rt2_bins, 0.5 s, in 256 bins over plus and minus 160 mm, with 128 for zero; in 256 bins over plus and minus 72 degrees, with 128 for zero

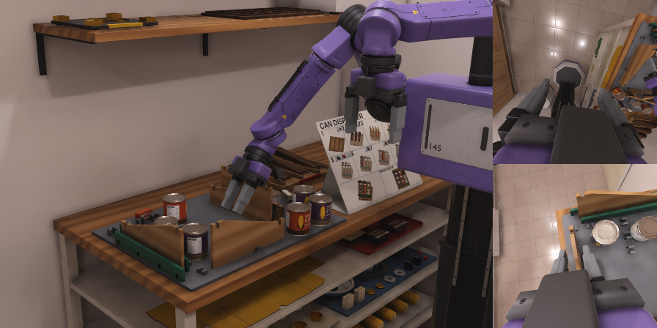R 543 -366 1036, 59 0 -81, -1 -100 -1, 31. L 489 -17 1289, 0 0 -100, 0 -100 0, 94. Base. Camera 1481 620 1599, -67 -67 -31, -71 70 1

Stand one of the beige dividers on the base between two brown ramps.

0 127 130 102 127 129 129 170 128 128 128 128 128 128 0 128 128 128
